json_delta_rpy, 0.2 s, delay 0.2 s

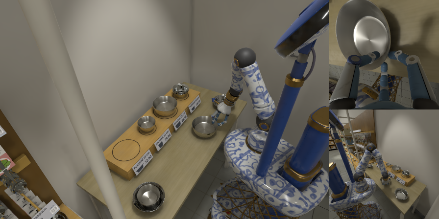R 372 22 61, 14 41 -90, -25 -87 -43, 24, tips 0 -20 147, 17 10 146, -17 10 147. Camera -367 872 1107, 65 -41 -65, -57 -82 -5

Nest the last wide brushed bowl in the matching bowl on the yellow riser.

{"arm": {"grip": 0.03, "thumb": {"thumb_x": 0.0, "thumb_y": 13.9, "thumb_z": -6.4}, "index": {"index_x": -2.7, "index_y": -1.5, "index_z": -0.1}, "middle": {"middle_x": 2.6, "middle_y": -1.6, "middle_z": -0.1}}}
